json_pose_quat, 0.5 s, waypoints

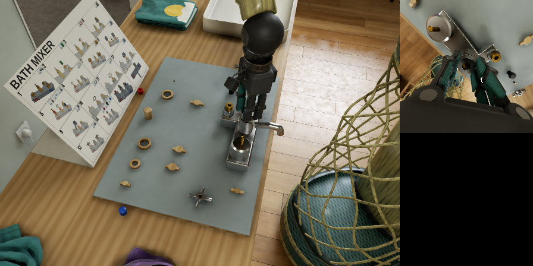R 542 -95 131, 1 0 -100, 2 -100 0, 32. Camera 845 462 797, -18 -60 -78, -96 29 0
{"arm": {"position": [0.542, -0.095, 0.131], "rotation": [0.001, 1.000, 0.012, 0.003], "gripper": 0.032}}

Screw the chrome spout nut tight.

{"arm": {"rotation": [0.002, 0.881, -0.473, 0.000], "gripper": 0.022}}
